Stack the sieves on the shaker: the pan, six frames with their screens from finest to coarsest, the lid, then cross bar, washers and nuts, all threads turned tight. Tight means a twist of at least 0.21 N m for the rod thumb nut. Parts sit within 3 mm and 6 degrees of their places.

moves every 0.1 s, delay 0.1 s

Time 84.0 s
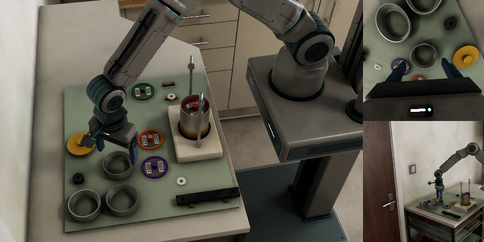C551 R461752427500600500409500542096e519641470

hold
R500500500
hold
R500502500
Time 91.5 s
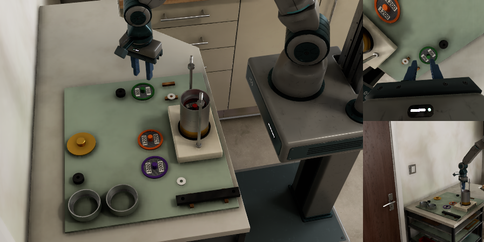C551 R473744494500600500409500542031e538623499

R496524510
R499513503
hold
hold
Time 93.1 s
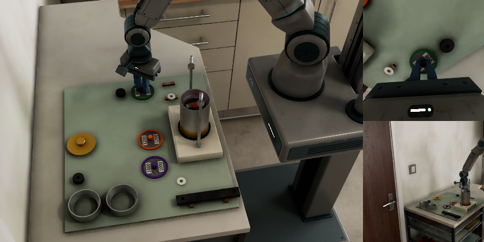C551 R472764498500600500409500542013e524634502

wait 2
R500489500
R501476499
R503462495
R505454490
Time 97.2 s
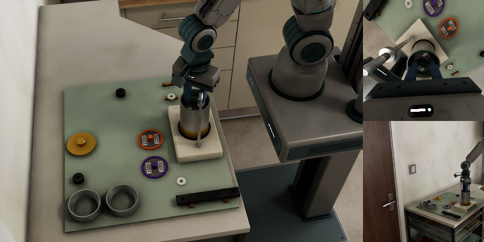C551 R511732456500600500409500542029e567611487

R499478500
R494468499
R486466498
R472476495
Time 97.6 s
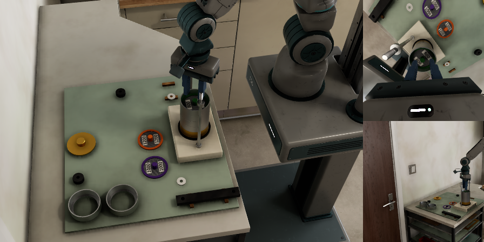C551 R510722456500600500409500542029e573610488

R463490491
R459506481
R461516471
R467523463
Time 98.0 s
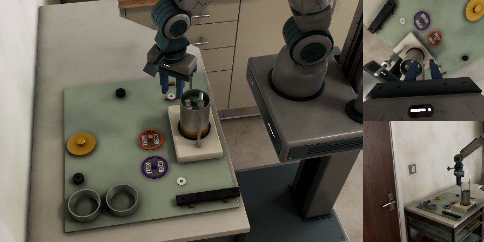C551 R495719450500600500409500542029e563612487

R472526460500500500540
R476527458500500500540e456522483
R477528458500500501540
R477528458499500501534
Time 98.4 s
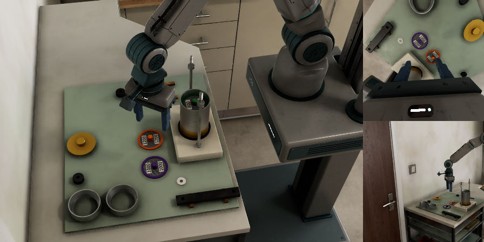C551 R484730433501600501409501542069e543621479

R477528457
R477528458
R478528458
R478527459
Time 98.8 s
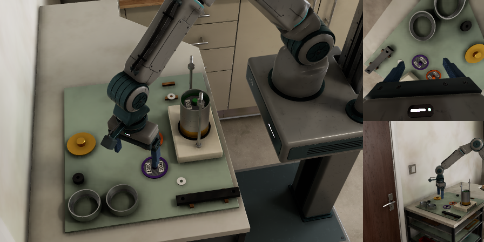C551 R473743414501600500409501542096e526636465

R480526462
R484521470
R488514479
R494507489
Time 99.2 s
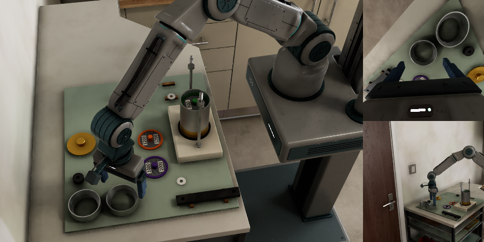C551 R467752400501600500409500542096e519648456

hold
hold
hold
R500511500
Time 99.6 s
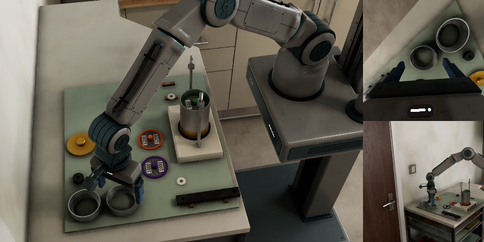C551 R466753400500600500409500542096e518649455

R500521500
R500524500
R500519500
R500511500
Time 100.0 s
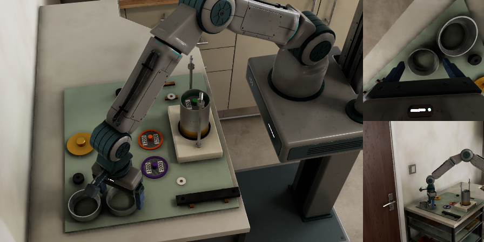C551 R466761399500600500409500542096e516653453

R500504500
hold
R500500501500500500460
R500500501500501500460
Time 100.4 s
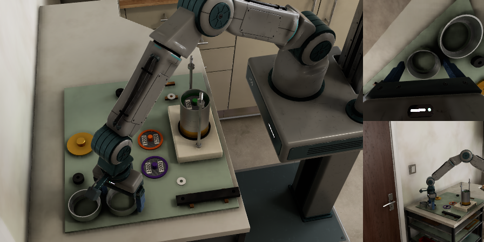C551 R466762399500600500409500542096e516654453

R500500500500501500460
R500499500500500500490
R500499500500500500490
R500499500500500500490
R500500500
R500500500
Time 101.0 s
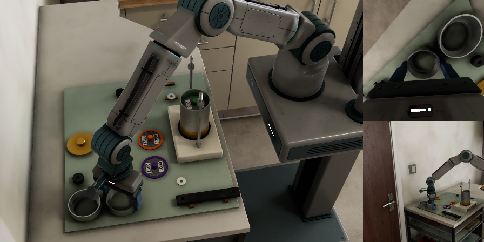C551 R466762399500600500409500542079e516654453

hold
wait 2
R500489501
R501478503
R505467512
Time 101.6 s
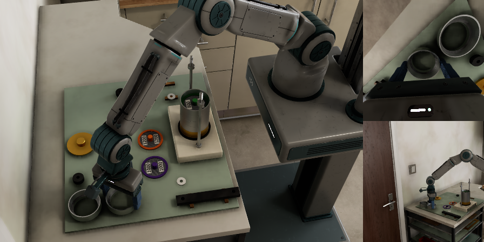C551 R466758400500600500409500542079e517652454

R509464523
R513464534
R515466540
R516468542
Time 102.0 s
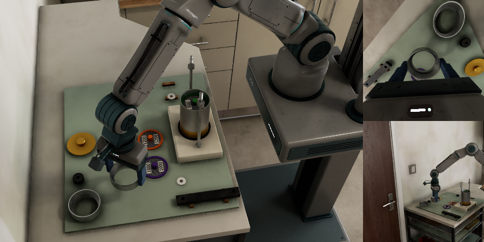C551 R470745410500600500409500542079e522641461

R516470543
R516471543
R517470543
R517470543
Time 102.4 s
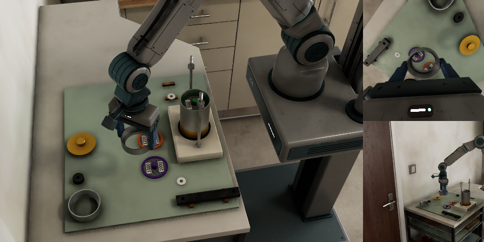C551 R476733428500600499409500542079e533628474

R518471543
R523473541
R530476538
R539482530
